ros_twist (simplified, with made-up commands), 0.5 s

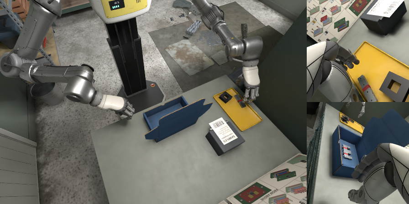R 519 -204 132, 11 10 -99, 46 87 14, 24, tips 15 30 134, 25 70 135, 7 71 135, -11 71 131. L 651 392 87, 2 7 -100, -96 27 0, 96, tips 10 5 134, 25 -107 136, 6 -107 136, -11 -107 131. Base. Camera 876 -201 766, -47 19 -86, 43 90 -3

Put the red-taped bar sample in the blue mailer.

right_twist: {linear: {x: 0.000, y: 0.000, z: 0.000}, angular: {x: 0.00, y: 0.00, z: 0.00}}
right_gripper: {position: 0.024}
right_thumb: {thumb_x: 0.000, thumb_y: 0.000, thumb_z: 0.000}
right_index: {index_x: 0.000, index_y: 0.000, index_z: 0.000}
right_middle: {middle_x: 0.000, middle_y: 0.000, middle_z: 0.000}
right_ring: {ring_x: 0.000, ring_y: 0.000, ring_z: 0.000}
left_twist: {linear: {x: 0.030, y: 0.019, z: -0.023}, angular: {x: 0.00, y: 0.00, z: 0.13}}
left_gripper: {position: 0.095}
left_thumb: {thumb_x: 0.000, thumb_y: 0.000, thumb_z: 0.000}
left_index: {index_x: 0.000, index_y: 0.000, index_z: 0.000}
left_middle: {middle_x: 0.000, middle_y: 0.000, middle_z: 0.000}
left_ring: {ring_x: 0.000, ring_y: 0.000, ring_z: 0.000}
cmd_vel: {linear: {x: 0.000, y: 0.000}, angular: {z: 0.000}}
